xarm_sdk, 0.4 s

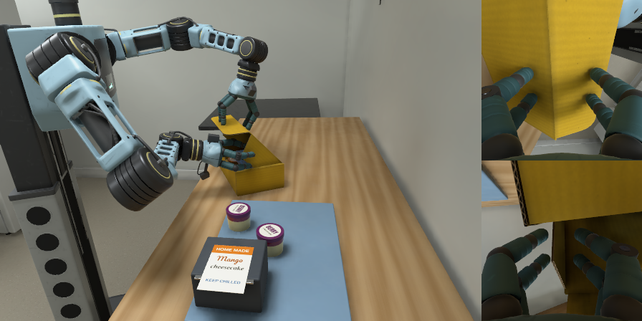R 467 -96 117, 97 -5 -25, 8 99 11, 30, tips 18 -23 131, 19 23 131, -19 23 131, -19 -23 131. L 461 17 190, -32 -1 -95, -95 -3 32, 65, tips 19 41 131, 19 -41 131, -19 -40 131, -19 40 131. Base. Camera 258 -965 474, 20 90 -38, 97 -24 -6
right.set_servo_cartesian([466.6, -96.4, 116.7, 155.9, 74.0, 152.1])
right.set_gripper_position(225)
right.move_thumb(18.4, -23.1, 130.7)
right.move_index(18.6, 22.6, 130.8)
right.move_middle(-18.6, 23.0, 130.8)
right.move_ring(-18.6, -23.1, 131.2)
left.set_servo_cartesian([461.3, 16.9, 190.4, 161.6, 0.2, -88.1])
left.set_gripper_position(497)
left.move_thumb(18.6, 40.7, 131.3)
left.move_index(18.6, -40.9, 130.9)
left.move_middle(-18.6, -40.4, 131.0)
left.move_ring(-18.6, 40.3, 131.0)
base.move(0.0, 0.0, 0.0)

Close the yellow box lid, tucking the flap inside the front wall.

right.set_servo_cartesian([418.5, -105.8, 129.5, 173.1, 74.5, 174.4])
right.set_gripper_position(227)
right.move_thumb(18.4, -23.6, 130.9)
right.move_index(18.6, 22.7, 130.6)
right.move_middle(-18.6, 23.1, 130.8)
right.move_ring(-18.6, -23.8, 131.1)
left.set_servo_cartesian([461.1, 16.9, 190.3, 161.6, 0.2, -88.1])
left.set_gripper_position(500)
left.move_thumb(18.6, 41.3, 131.7)
left.move_index(18.6, -41.2, 130.6)
left.move_middle(-18.6, -40.2, 131.0)
left.move_ring(-18.6, 40.5, 131.0)
